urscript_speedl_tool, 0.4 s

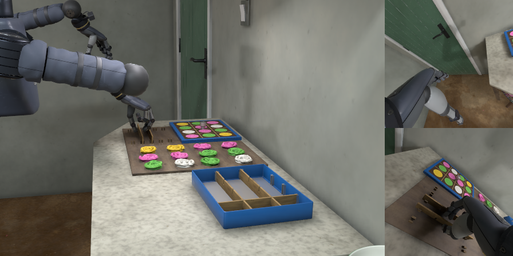R -190 396 1594, 0 100 0, 98 0 20, 17, tips 15 30 125, 24 63 125, 6 63 125, -10 40 66, -21 39 60. L -390 171 1908, 0 100 0, -68 0 -73, 96, tips 15 12 123, 21 -106 124, 4 -106 125, -13 -107 122, -28 -104 102. Base. Camera 436, 0 24 97, 100 0 0

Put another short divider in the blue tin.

speedl(in_tool([0.000, 0.001, 0.008, 0.00, 0.00, 0.00]), a=5) # right
rq_move(235) # right
set_thumb([0.000, 0.015, 0.001]) # right
set_index([0.000, -0.010, 0.000]) # right
set_middle([-0.001, -0.011, 0.000]) # right
set_ring([0.000, 0.000, 0.000]) # right
set_little([0.000, 0.000, 0.000]) # right
speedl(in_tool([0.000, 0.000, 0.000, 0.00, 0.00, 0.00]), a=5) # left
rq_move(0) # left
set_thumb([0.000, 0.000, 0.000]) # left
set_index([0.000, 0.000, 0.000]) # left
set_middle([0.000, 0.000, 0.000]) # left
set_ring([0.000, 0.000, 0.000]) # left
set_little([0.000, 0.000, 0.000]) # left
set_base([0.000, 0.000, 0.000])
